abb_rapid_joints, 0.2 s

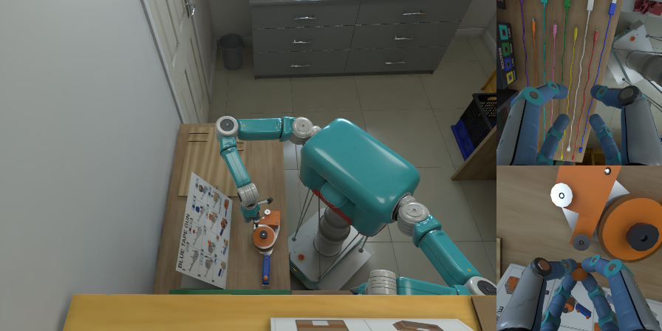R joints 89 61 -84 116 96 -79 54, 406 -202 118, -2 -1 -100, 95 33 -2, 12, tips 0 -13 122, 13 0 123, 0 12 123, -12 0 123. L joints 93 87 -63 114 -66 102 -28, 381 342 295, 0 0 -100, 19 -98 0, 40, tips 0 27 123, 27 0 123, 0 -27 123, -27 0 123. Torso joints 405. Camera 774 310 1476, -33 -44 -83, -75 66 -5
T_ROB_R: MoveAbsJ [89.3,60.7,-83.9,116.0,95.8,-78.8,53.5], vmax, fine, tool0;
T_ROB_R: g_MoveTo 11.9;
T_ROB_R: Set_thumb [0.0,-13.0,122.3];
T_ROB_R: Set_index [12.9,0.0,122.9];
T_ROB_R: Set_middle [0.0,12.3,122.6];
T_ROB_R: Set_ring [-12.1,0.0,123.1];
T_ROB_L: MoveAbsJ [92.7,87.1,-63.1,113.9,-66.2,101.8,-27.7], vmax, fine, tool0;
T_ROB_L: g_MoveTo 40.0;
T_ROB_L: Set_thumb [0.0,26.8,123.4];
T_ROB_L: Set_index [26.6,0.0,123.4];
T_ROB_L: Set_middle [0.0,-26.6,123.1];
T_ROB_L: Set_ring [-26.6,0.0,123.0];
Set_torso [405.1];

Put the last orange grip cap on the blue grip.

T_ROB_R: MoveAbsJ [90.7,50.7,-83.1,108.4,95.6,-79.9,59.7], vmax, fine, tool0;
T_ROB_R: g_MoveTo 0.2;
T_ROB_R: Set_thumb [0.0,-4.1,117.3];
T_ROB_R: Set_index [-4.1,0.0,113.5];
T_ROB_R: Set_middle [0.0,-2.3,115.0];
T_ROB_R: Set_ring [5.0,0.0,113.7];
T_ROB_L: MoveAbsJ [92.5,87.1,-63.2,114.0,-66.3,101.6,-27.8], vmax, fine, tool0;
T_ROB_L: Set_thumb [0.0,27.2,123.2];
T_ROB_L: Set_index [26.7,0.0,123.4];
T_ROB_L: Set_middle [0.0,-26.0,122.6];
T_ROB_L: Set_ring [-26.1,0.0,122.9];
Set_torso [406.5];
